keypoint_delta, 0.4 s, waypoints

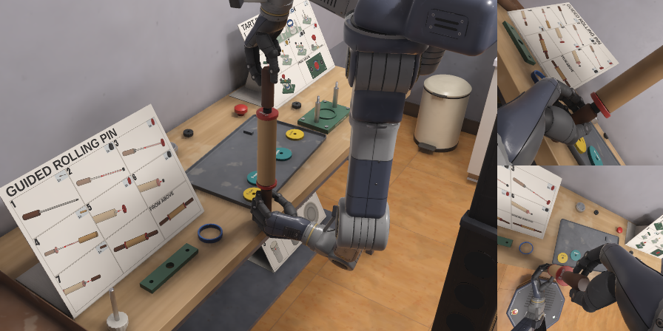R 42 524 1093, 24 91 -33, -54 41 74, 24, tips 15 28 124, 24 67 125, 5 68 125, -10 43 56, -22 41 51. L 43 839 1091, -39 -14 91, 91 11 41, 20, tips 16 -29 124, 21 -64 126, 5 -63 125, -12 -61 121, -28 -59 109. Base. Camera 904, 0 57 82, 100 0 0

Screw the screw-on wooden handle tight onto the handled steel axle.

R491500493527496516508500509t500498500i500502500m500502500r500500500l500500500 L500502498486501495512504506t494469487i499519493m500507497r500503499l501502499 B500500500
